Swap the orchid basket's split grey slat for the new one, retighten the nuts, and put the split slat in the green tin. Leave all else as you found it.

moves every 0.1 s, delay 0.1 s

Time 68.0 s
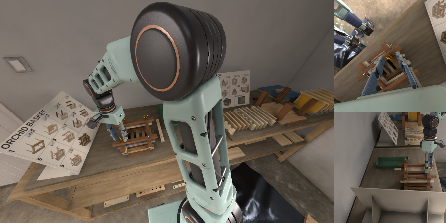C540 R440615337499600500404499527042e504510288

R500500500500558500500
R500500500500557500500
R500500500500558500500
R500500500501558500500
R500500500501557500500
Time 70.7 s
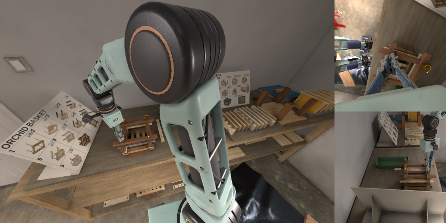C540 R440615337499600500420499560005e503510287

R500499500500442500500
R500499501500442500500
R500499500500443500500
R500499500500442500500e507501508
R499499500500442500500
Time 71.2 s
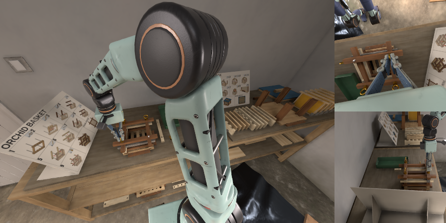C540 R440615337499600500410499456005e505510289

R499499500500442500500
R499499500500442500500
R499499500500441500500
R499499500500442500500
R499499500500442501500
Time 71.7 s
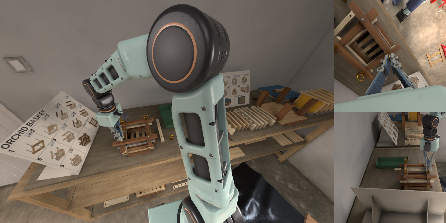C540 R440615337500600500499500400005e508511293

R499499500500442501500
R499499499500441500500
R499499499500442500500
R499499499500442501500
R499499499500442501500
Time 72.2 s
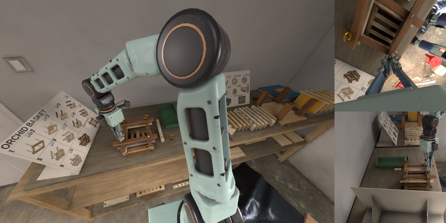C540 R440615337500600500589500455005e511512297

R499499499500442500500
R499499499500442500500
R499499499500445501536
R499499499500467501500
R500499500500489500500
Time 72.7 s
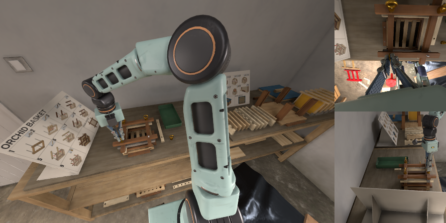C540 R440615337500600501581500558008e515514303

hold
hold
hold
R500501499500505500500
R500501499500525500500
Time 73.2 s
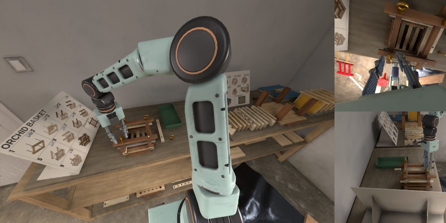C540 R440614337500600501575500566042e516514304

R500500500499546500500
R500499500499555500500
R500500500500557500500
R500500500500557500500
R500500500500556500500
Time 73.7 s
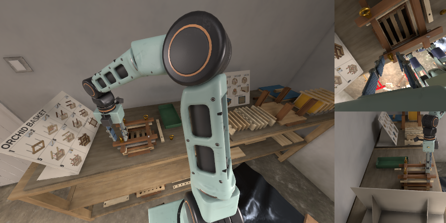C540 R440615337499600500600501491042e512512299

R500500500500557499500
R500500499500558499500
R500500500500558500500
R500500500500557500500
R500500500500556500500
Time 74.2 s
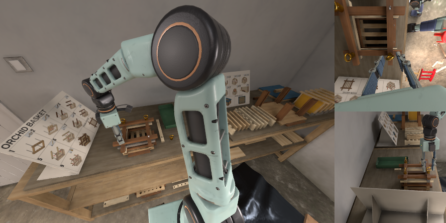C540 R440615336499600500538501408042e509511294

R500500500500553500460
R500500500500532500460
R500500500500511500460
R500500500500502500464
hold
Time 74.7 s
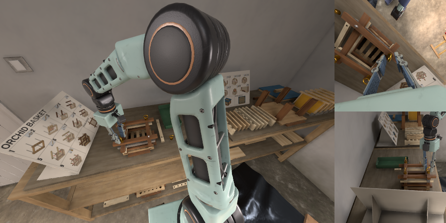C540 R440615336499600500467500406025e507511292

hold
R500499500
hold
hold
hold
R500499500500477500500
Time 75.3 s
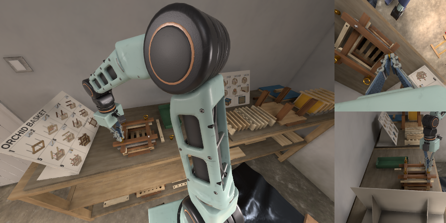C540 R440615336499600500467500406005e507511292

R500499500500455500500
R500499500500447500500
R500499500500447500500
R500499501500447500500
R500499501500447500500
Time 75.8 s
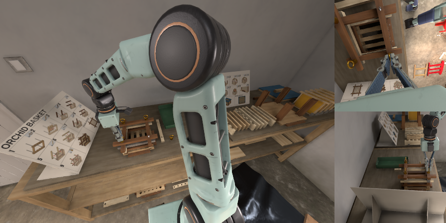C540 R440615336499600500539500408005e509511294

R500499501501447500500
R500499501501451501500
R500497501500469500500
R500495501500490500500
hold
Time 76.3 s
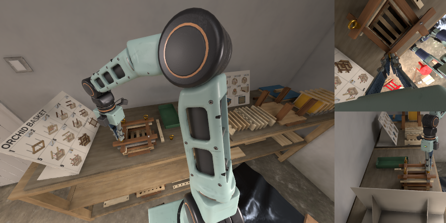C540 R440614337500600500596500471005e511512297

R500499499
hold
hold
R498492500500506500500
R493485502500513500500
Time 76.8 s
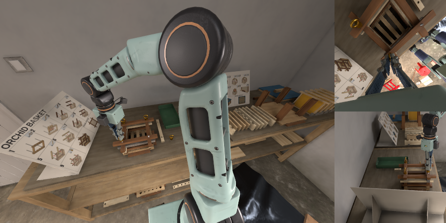C540 R440613337500600500596500471005e512512297

R481489506500526500500
R471502510500539500500
R464520511500544500500
R464535510500543500500
R472546509501536500500
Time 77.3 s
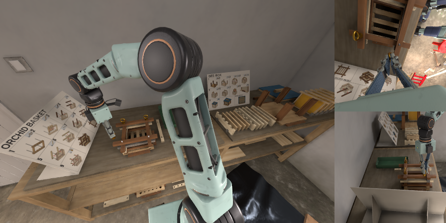C540 R426614341500600500560500420005e502516302

R480551506501528501500
R489548503501519501500
R496541501501511501500
R499530500501505501500
R500519500500502501500
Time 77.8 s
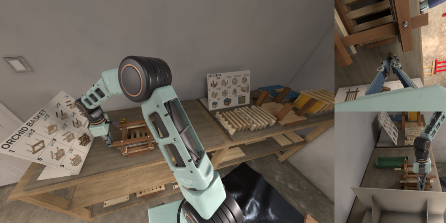C540 R418639343500600500524500403005e488527310

R501512500
R501509500
R500505500
hold
hold
R500502500500500500522
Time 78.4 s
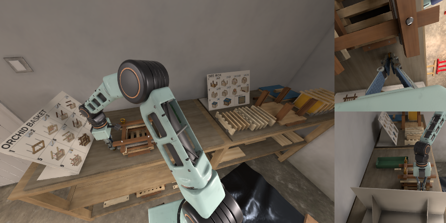C540 R418644343499600500523500403005e487529312

hold
hold
hold
hold
hold
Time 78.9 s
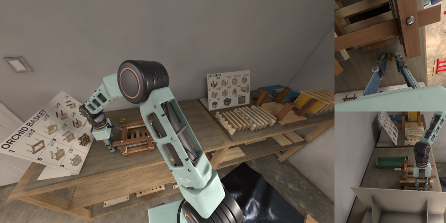C540 R418644343499600500523500403028e487530312

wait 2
R500491500
R500482500500500500503
R500475500500503500500
R501472501500508500500
R506464505500520500500
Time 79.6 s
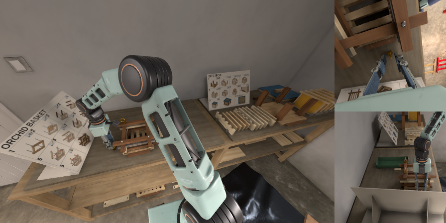C540 R418636343499600500520501402031e489527310

R512458509500532500500
R518458514500542499500
R524461519499549499500
R528469522499550500500
R531475523500550500500
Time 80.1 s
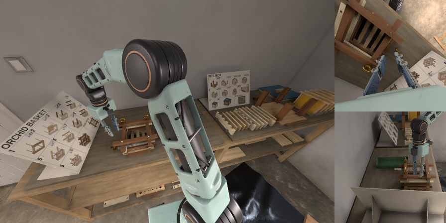C540 R427614350499600500449500414031e495519302

R532480523500551500500
R532483524500551499500
R531488524500550499500
R531490524500551500500
R532493524500551500500
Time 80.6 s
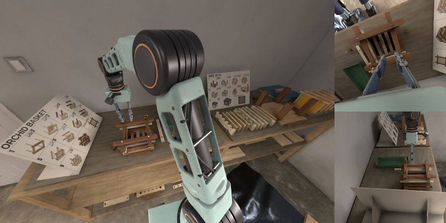C540 R445605363499600500400499494031e500515299

R532496523500550500500
R530500522500551499500
R529503521500551499500
R524509518500551500500
R520514515501548500500
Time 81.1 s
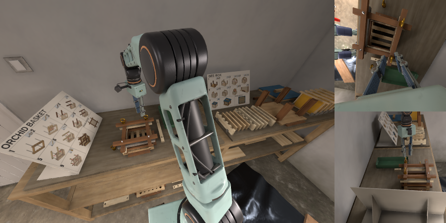C540 R461604376499600500439499579031e502516300

R511520508501531499500
R504524503500515499500
R501522500
R500514500501501500469
R500507499
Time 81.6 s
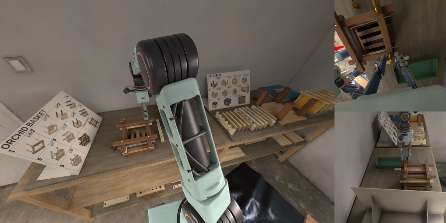C540 R465615379500600500476500597031e500518303

hold
hold
hold
hold
hold
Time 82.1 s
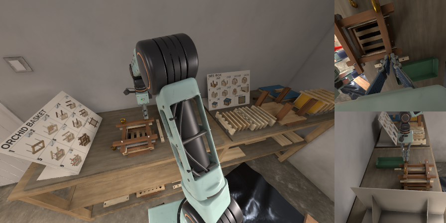C540 R465616379500600501476499597005e500518303

hold
R500499500499476500500
R500499500499452500500
R500499499500445500500
R500499499500444500500
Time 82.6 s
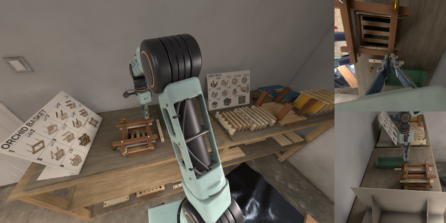C540 R465616379500600501435499576005e501518304

R500500499499444500500
R500500500499444500500
R500499499499444500500
R500499499499445500500
R500499499499444500500
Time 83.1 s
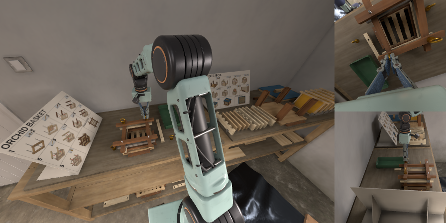C540 R465616379500600501402500480005e506518307

R500499499499444500500
R500499499499444500500
R500499499499445500500e512502508
R500499499500444500500
R500500499500444500500
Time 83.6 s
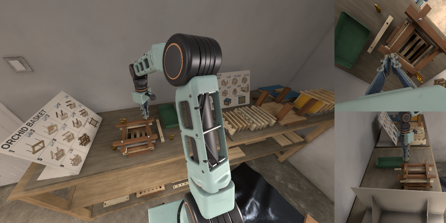C540 R465616379499600501470500404005e512518310

R500500500500445499500
R500499500500445500500
R500499500500444500500
R500499500500444500500
R500499500500443500500
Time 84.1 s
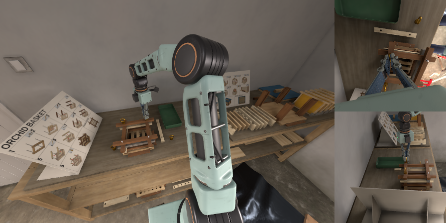C540 R465616379499600500569501427005e517520313

R500499500500443500500
R500499500500444500500
R500499500500448500536
R500499500500469500500
R500500500500489500500
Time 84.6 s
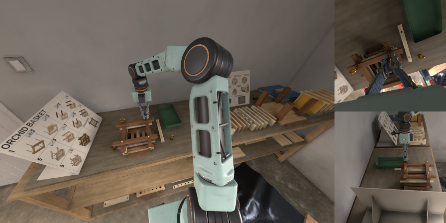C540 R465616379500600500598500519011e523522317

hold
hold
hold
R500500499500505500500
R500500500500525500500
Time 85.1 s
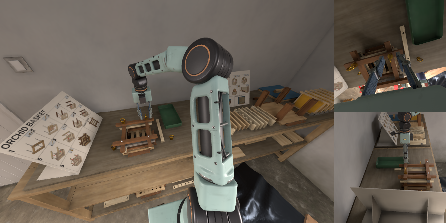C540 R465616379500600500598500522042e523522318

R500500500500546500500
R499500500500556500500
R500499500500557500500
R500499500500558500500
R500500500500557500500
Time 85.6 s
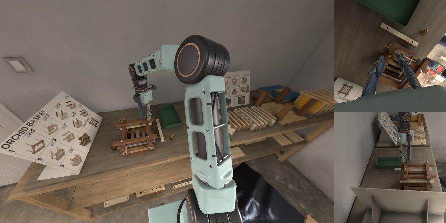C540 R465616379500600500577500436042e519520315

R500500499500557500500
R500500499500558500500
R500500500500558499500
R500500500500557499500
R499500500500557500500
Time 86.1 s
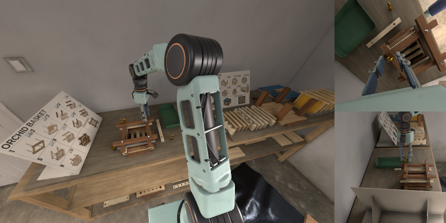C540 R465616379500600500477500403042e513518311

R500500500500558500500
R500500500500558500500
R500500500500558500500
R500500500500558500500
R500500500500558500500
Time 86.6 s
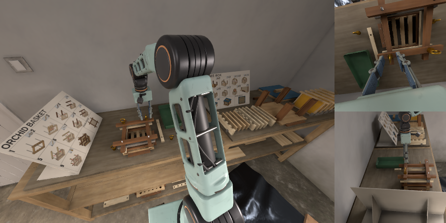C540 R465616379499600500403499477042e508518308

R500500500500557500500
R500500500500557500500
R500500500500557499500
R500500500500558499500
R500500500501558500500
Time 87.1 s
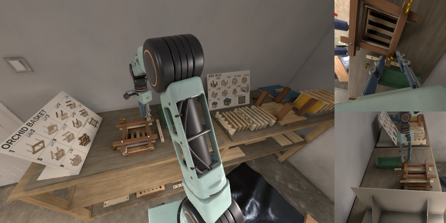C540 R465616379500600500436500577042e502518305

R500500500501558500500
R500500500500558500500
R500500500500558500500
R500500500500558500500e493501496
R500500500500553500460
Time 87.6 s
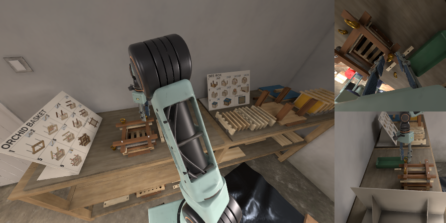C540 R465616379499600500540500591042e497518302

R500500500500533500460
R499500500500511500460
R500500500501501499466
R500500500
hold
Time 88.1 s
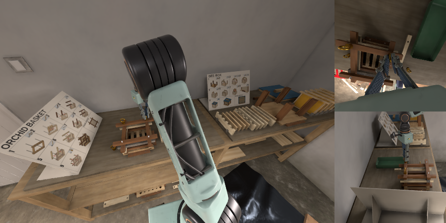C540 R465616379500600501573499568006e495519301

hold
hold
hold
hold
R500499499500476500500
R500499499499451500500
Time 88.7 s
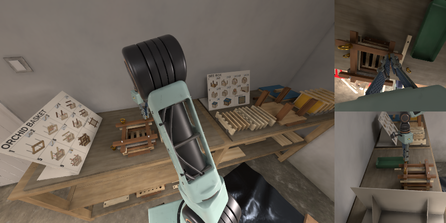C540 R465616379500600501569499572005e495519301

R500499499499443500500
R499499499499442500500
R499500499499442500500
R499500499499442501500
R499500499499442501500
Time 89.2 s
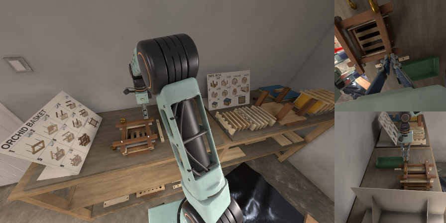C540 R465616379500600501468499595005e500518303

R499499498500442500500
R499499498500442500500
R499500498499442500500
R499500498499442500500
R499500498499442500500
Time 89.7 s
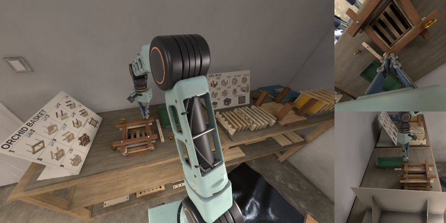C540 R465616379500600501401499514005e505518306

R500500498499443500500
R500500498499443500500
R500500498499442500500
R500500498499442500500
R500500498500441500500
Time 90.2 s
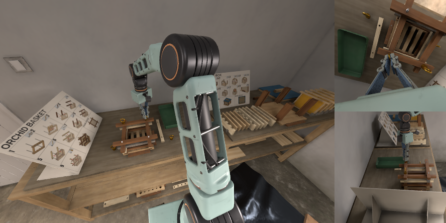C540 R465616379499600501443500418005e510518309

R500500499500442500500
R500500499500442500500
R500500499500443500500
R500499499500443500500
R500499499500442500500
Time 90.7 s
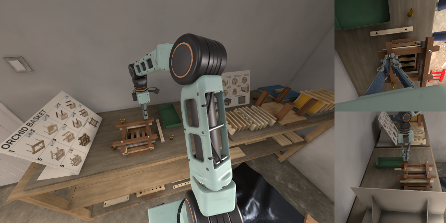C540 R465616379499600501548501412005e516519312

R500499500500441500500
R500499500500442500500
R500499500500442500500
R500499500500446500536
R500499500500467501500
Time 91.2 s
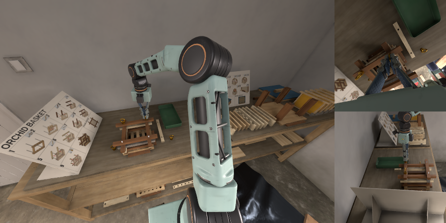C540 R465616379500600500600500503005e521521316

R500499500500489501500
hold
hold
hold
R500501500500504500500
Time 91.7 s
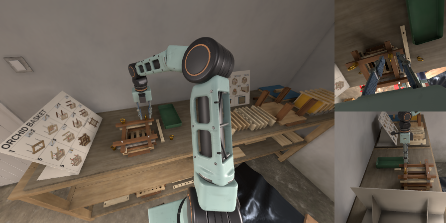C540 R465615379499600500597501523042e523522317

R500501500500525500500
R500500500500546499500
R500499500500555499500
R500500500500558500500
R500500500500558500500
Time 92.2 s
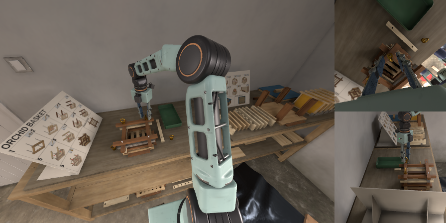C540 R465616379500600500589500455042e520520315

R500500500500558500500
R500500500500557500500
R500500500500557500500
R500500500500558500500
R500500500500558500500
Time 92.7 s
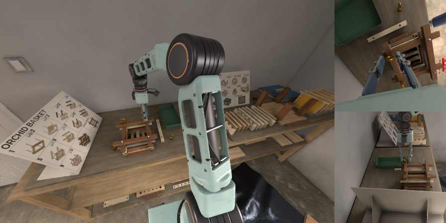C540 R465616379499600501499501400042e514519311

R500500500500557500500
R500500500499557500500
R500500500499559500500
R500500500500558500500
R500499500500557499500
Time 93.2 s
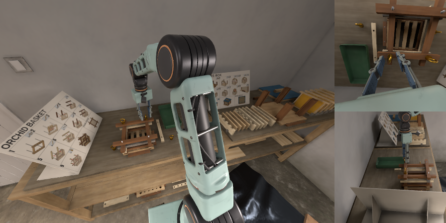C540 R465616379499600500410499457042e508518308

R500500500500557500500
R500500501500558500500
R500500500500557500500
R500500500500557500500
R500500500500558500500
